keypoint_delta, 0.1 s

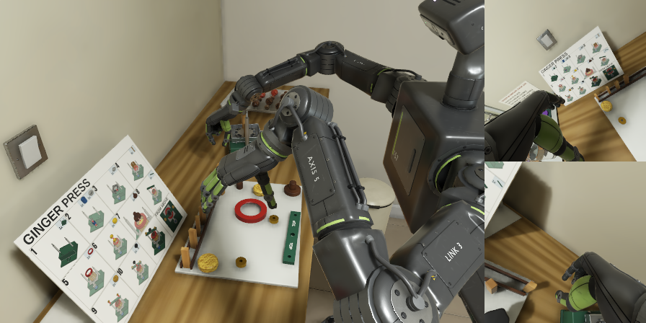R -86 602 1070, 0 100 0, -96 0 28, 11, tips 15 28 125, 15 66 126, 6 43 75, -10 40 66, -22 39 60. L -7 429 535, 0 100 0, 99 0 -10, 96, tips 15 12 123, 21 -106 124, 4 -106 125, -13 -107 122, -28 -104 102. Base. Camera 736, -1 54 84, 100 1 0

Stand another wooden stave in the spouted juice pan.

R500518466502500493495500501t500500500i500500500m500500500r500500500l500500500 L500500500 B500500500
